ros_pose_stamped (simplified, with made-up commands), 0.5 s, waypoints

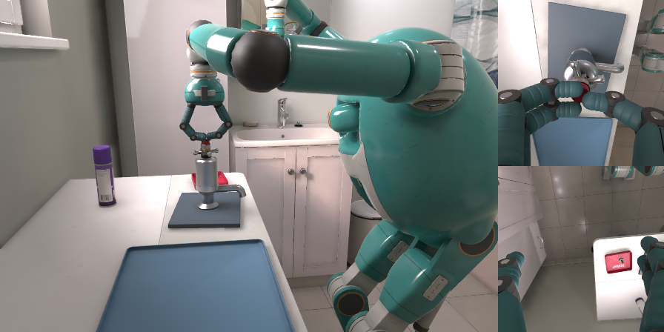R 274 -343 329, 0 0 -100, 0 100 0, 126, tips 0 -75 146, 12 74 147, -12 74 147. L 492 24 175, 1 -1 -100, -100 -1 -1, 0, tips 0 10 126, 12 -6 127, -12 -6 127. Base. Camera 469 931 374, -8 -96 -28, -100 9 0
right_pose: {position: {x: 0.2737, y: -0.3429, z: 0.3290}, orientation: {x: 0.001, y: 1.000, z: 0.000, w: 0.001}}
right_gripper: {position: 0.1261}
right_thumb: {thumb_x: 0.0000, thumb_y: -0.0749, thumb_z: 0.1456}
right_index: {index_x: 0.0115, index_y: 0.0736, index_z: 0.1467}
right_middle: {middle_x: -0.0115, middle_y: 0.0736, middle_z: 0.1467}
left_pose: {position: {x: 0.4918, y: 0.0237, z: 0.1753}, orientation: {x: -0.711, y: 0.704, z: -0.005, w: 0.001}}
left_gripper: {position: 0.0000}
left_thumb: {thumb_x: 0.0000, thumb_y: 0.0099, thumb_z: 0.1258}
left_index: {index_x: 0.0115, index_y: -0.0065, index_z: 0.1270}
left_middle: {middle_x: -0.0115, middle_y: -0.0065, middle_z: 0.1269}
base: {forward: 0.0000, left: 0.0000, turn_left: 0.000}

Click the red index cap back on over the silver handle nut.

right_pose: {position: {x: 0.2750, y: -0.3430, z: 0.3291}, orientation: {x: 0.001, y: 1.000, z: 0.000, w: 0.001}}
left_pose: {position: {x: 0.4880, y: 0.0244, z: 0.2009}, orientation: {x: -0.711, y: 0.703, z: 0.000, w: 0.000}}
left_gripper: {position: 0.0055}
left_thumb: {thumb_x: 0.0000, thumb_y: 0.0132, thumb_z: 0.1278}
left_index: {index_x: 0.0115, index_y: -0.0127, index_z: 0.1297}
left_middle: {middle_x: -0.0115, middle_y: -0.0126, middle_z: 0.1296}
